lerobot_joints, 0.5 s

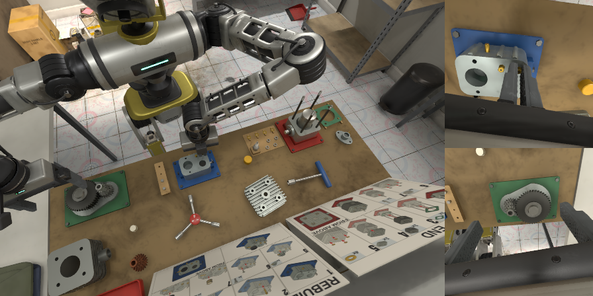R joints -4 88 26 131 -77 107 -138, 283 -349 225, 0 0 -100, 0 -100 0, 110. L joints 105 16 -116 127 89 -65 93, 274 35 78, 0 0 -100, 25 97 0, 6. Torso joints 391. Base. Camera 590 -49 736, -40 21 -89, 47 88 -1
{"right_j1.pos": -4.1, "right_j2.pos": 88.5, "right_j3.pos": 25.6, "right_j4.pos": 130.9, "right_j5.pos": -76.7, "right_j6.pos": 107.1, "right_j7.pos": -137.5, "right_grip.pos": 100, "left_j1.pos": 104.8, "left_j2.pos": 16.1, "left_j3.pos": -115.7, "left_j4.pos": 126.7, "left_j5.pos": 89.0, "left_j6.pos": -64.6, "left_j7.pos": 92.9, "left_grip.pos": 5, "t1.pos": 391.1, "forward.pos": 0.0, "left.pos": 0.0, "turn_left.pos": 0.0}

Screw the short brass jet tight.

{"right_j1.pos": -4.2, "right_j2.pos": 88.4, "right_j3.pos": 25.5, "right_j4.pos": 131.0, "right_j5.pos": -76.8, "right_j6.pos": 107.1, "right_j7.pos": -137.5, "right_grip.pos": 100, "left_j1.pos": 104.7, "left_j2.pos": 16.2, "left_j3.pos": -116.0, "left_j4.pos": 126.9, "left_j5.pos": 88.4, "left_j6.pos": -64.2, "left_j7.pos": 26.5, "left_grip.pos": 3, "t1.pos": 392.0, "forward.pos": 0.0, "left.pos": 0.0, "turn_left.pos": 0.0}
